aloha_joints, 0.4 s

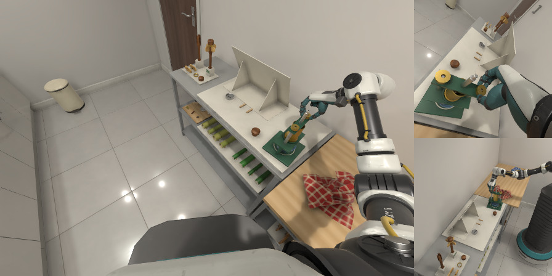R joints 31 49 81 65 -82 -29, 518 -491 220, 0 0 -100, 90 43 0, 20, tips 13 30 123, 25 64 125, 6 66 125, -10 42 56, -22 42 51. Torso joints 410. Base. Camera 70 -13 705, 60 -6 -79, -10 -99 0
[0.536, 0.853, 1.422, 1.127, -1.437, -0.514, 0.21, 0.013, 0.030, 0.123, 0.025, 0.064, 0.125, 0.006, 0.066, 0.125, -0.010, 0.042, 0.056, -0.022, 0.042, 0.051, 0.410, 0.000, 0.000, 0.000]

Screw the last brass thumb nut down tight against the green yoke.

[0.449, 0.862, 1.539, 0.992, -1.361, -0.221, 0.05, 0.023, 0.063, 0.108, 0.020, 0.044, 0.117, 0.005, 0.047, 0.117, -0.010, 0.042, 0.056, -0.021, 0.041, 0.051, 0.410, 0.000, 0.000, 0.000]
